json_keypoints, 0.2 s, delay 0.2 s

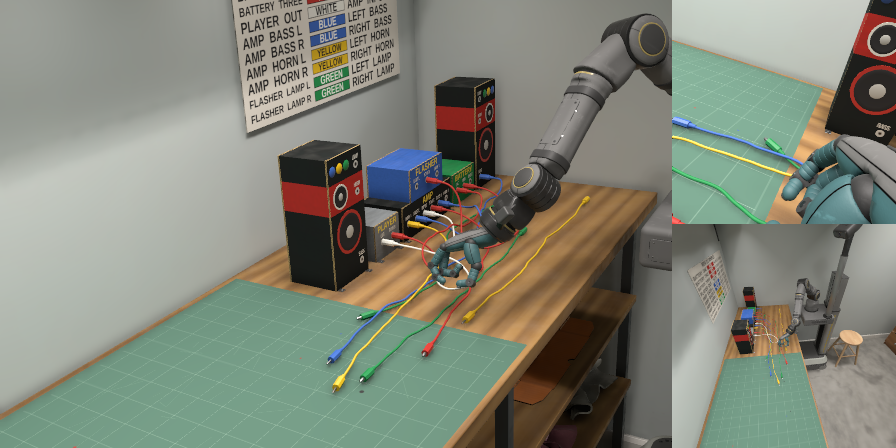R 408 475 69, 0 52 -85, 100 -5 -2, 10, tips 14 23 91, 14 56 91, 5 36 63. Base. Camera -145 1584 664, 54 -77 -35, -83 -55 -7
{"arm": {"points": [407.8, 412.0, 171.5, 393.2, 475.2, 69.5, 423.5, 473.8, 68.8], "thumb": [14.4, 23.1, 90.8], "index": [14.4, 56.0, 91.4], "middle": [5.3, 36.1, 62.5]}, "base": [0.0, 0.0, 0.000]}

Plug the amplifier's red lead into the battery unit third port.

{"arm": {"points": [410.2, 473.8, 138.4, 390.6, 535.9, 36.5, 420.2, 539.5, 37.4], "thumb": [14.5, 23.6, 90.6], "index": [14.1, 55.9, 91.3], "middle": [5.3, 36.3, 61.9]}, "base": [0.0, -0.1, 0.000]}
